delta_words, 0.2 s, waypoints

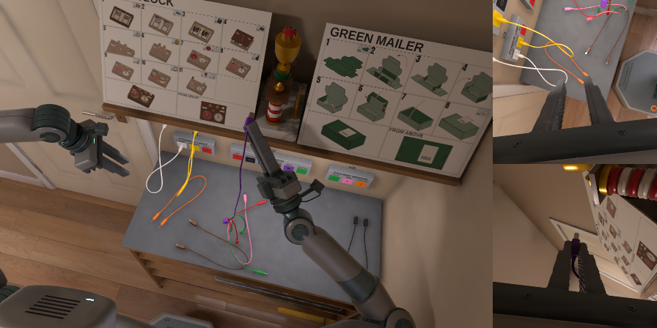R 38 619 474, -47 -59 66, -29 81 51, 12. L -319 872 517, 36 92 12, 20 5 -98, 30. Base. Camera 1285, 4 85 52, 100 -4 0

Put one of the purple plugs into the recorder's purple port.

R right 0 tipaway 0 close 12 L right 55 down 40 away 5 tipaway 2 ccw 3 B500500500
